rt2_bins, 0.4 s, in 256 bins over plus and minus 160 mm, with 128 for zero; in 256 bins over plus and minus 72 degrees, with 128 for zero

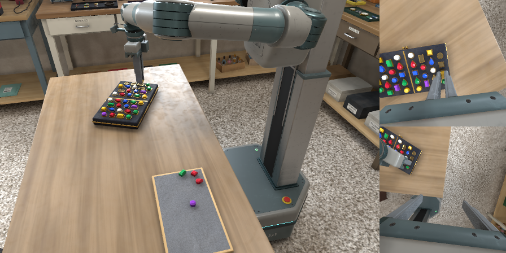R 460 -250 258, 0 0 -100, 0 -100 0, 128. L 588 -28 59, 0 0 -100, -38 -92 0, 11. Base. Camera 616 1064 629, -17 -78 -60, -98 21 0

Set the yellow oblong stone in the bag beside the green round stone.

0 128 128 128 128 128 128 0 128 128 120 128 128 129 255 128 128 128
